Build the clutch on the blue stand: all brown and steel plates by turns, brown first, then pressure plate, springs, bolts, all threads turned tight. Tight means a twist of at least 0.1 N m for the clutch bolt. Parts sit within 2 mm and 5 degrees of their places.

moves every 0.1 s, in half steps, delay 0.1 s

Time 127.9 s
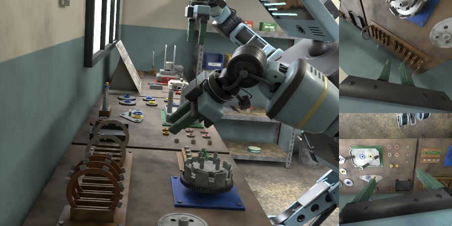C513 R525519610500600500527500404110e560499670 L504558458440573534503545411024e609547433

L445526490463496511500
L445540495462494509500
L444550497462494509500
L443556500465494510500
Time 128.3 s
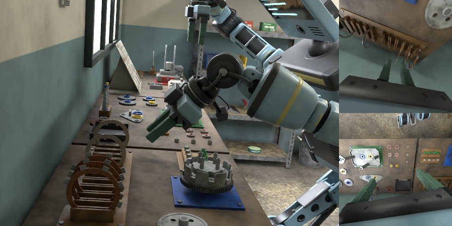C513 R525519610500600500527500404110e560499670 L492565456435575512503518402024e601547438

L443558500471496509500
L447556500480496505500e469512532
L454550497488498503500e470506530
L463536497e475510527
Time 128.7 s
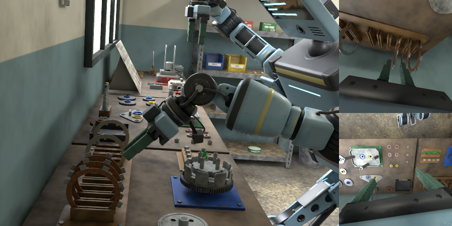C513 R525519610500600500527500404110e560499670 L481576456432573497505500400024e594549444

L473528499e480508523
L485516500e489506514
L495506498
hold
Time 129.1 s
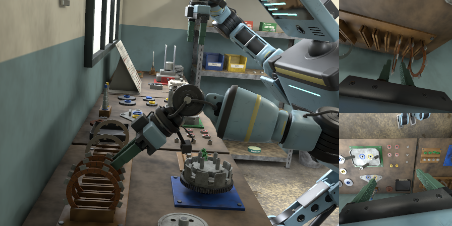C513 R525519610500600500527500404110e560499670 L475582455431572495505498400024e589551449

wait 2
L500502500
L500502500500500500476
L500502500
hold
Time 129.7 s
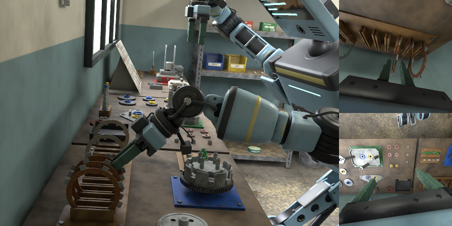C513 R525519610500600500527500404110e560499670 L475582455431572495505498400019e589551449

hold
hold
L500498500
L500492500
L500470500
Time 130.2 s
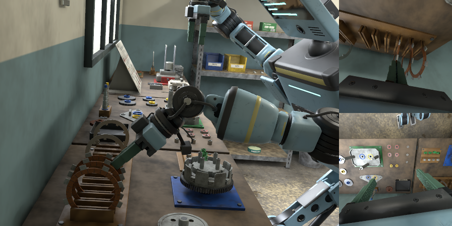C513 R525519610500600500527500404110e560499670 L475582455431572495505498400002e589551449

L503448503
L527438501512502497500
L555446499528504494500
L570456494536504492500
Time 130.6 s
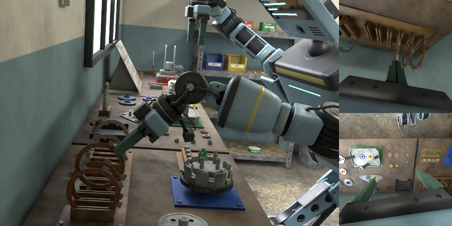C513 R525519611500600500527500404110e560499670 L477573456432573498505501400002e590548448

L573470495538506491500
L571478500537506489500e550502459
L568484504535506490500
L565486507536506492500
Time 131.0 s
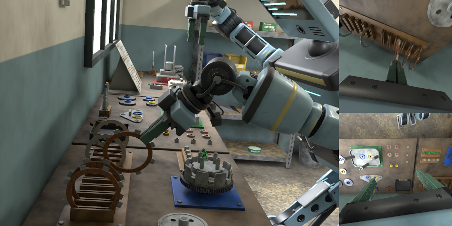C513 R525519610500600500527500404110e560499670 L490566455435574517503524403002e600548438

L564490510538506491500
L563492513538506491500
L562496515538506491500
L559498519538506491500
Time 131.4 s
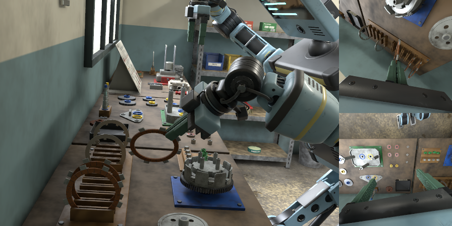C513 R525519610500600500527500404110e560499670 L504563457440571539501549413002e610551432

L556500520538506491500
L554502521536508492500e543520484
L552504522536508492500e542518485
L550506523536506492500
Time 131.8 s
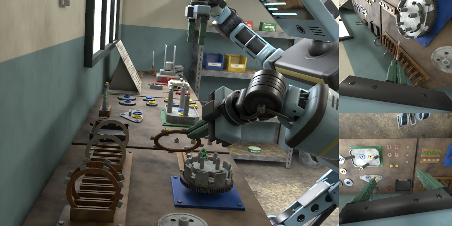C513 R525519610500600500527500404110e560499670 L518563462447559561502573432002e620556428

L547512525535506490500
L542514525535506490500
L540518524538506491500
L540522524538506491500
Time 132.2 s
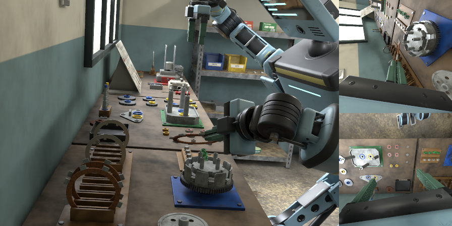C513 R525519610500600500527500404110e560499670 L527564467452545575504587450002e628561427

L535530523533506491500
L526544519525504493500
L517554514518502496500
L508550507510502498500
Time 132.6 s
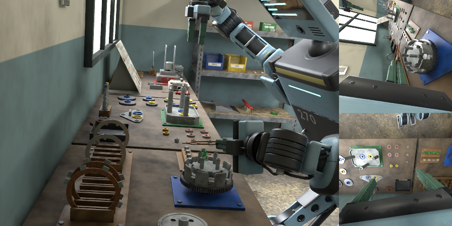C513 R525519610500600500527500404110e560499670 L535571472458526587508597475002e635568427

L503538501e502510504
L500522500
hold
hold
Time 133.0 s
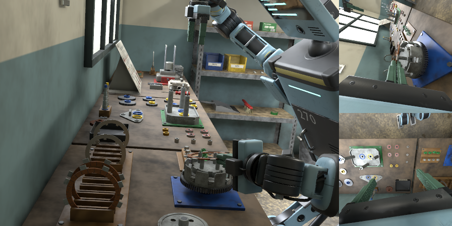C513 R525519610500600500527500404110e560499670 L536580473459522588509598480002e636571428

hold
hold
L500510500
L500518500
L500520500
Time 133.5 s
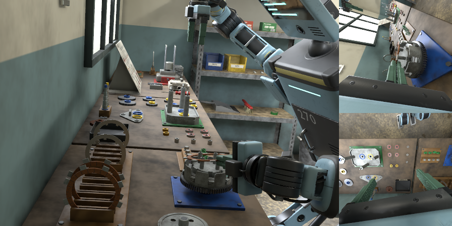C513 R525519610500600500527500404110e560499670 L536581473459523588509597479002e636572428

L500516500
L500514500
L500510500
hold
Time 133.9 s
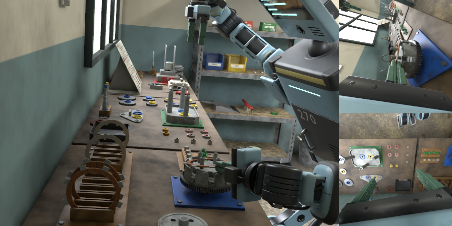C513 R525519610500600500527500404110e560499670 L537585473459522588509597480002e636573429

hold
hold
L500500500501500502510
L500500500501500502507
hold
